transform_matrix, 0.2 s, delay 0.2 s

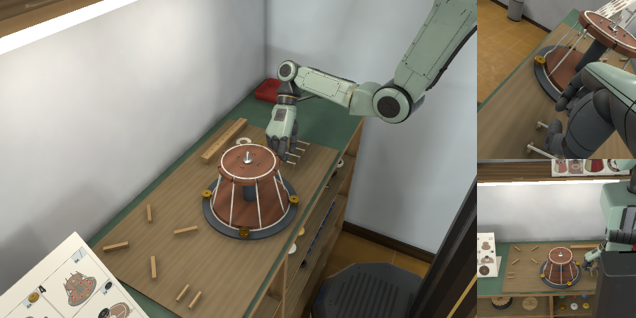R 449 14 54, -18 1 -98, 2 100 1, 6, tips 22 38 129, 24 75 130, 8 52 89, -14 49 80. Base. Camera 105 840 779, 42 -65 -63, -86 -51 -5
matrix: -0.983 0.015 -0.184 0.449 0.013 1.000 0.013 0.014 0.184 0.010 -0.983 0.054; gripper: 0.006; thumb: 0.022 0.038 0.129; index: 0.024 0.075 0.130; middle: 0.008 0.052 0.089; ring: -0.014 0.049 0.080
base: 0.000 0.000 0.000

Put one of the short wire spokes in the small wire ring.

matrix: -0.983 -0.006 -0.184 0.449 -0.005 1.000 -0.004 0.012 0.184 -0.003 -0.983 0.020; ring: -0.014 0.049 0.079
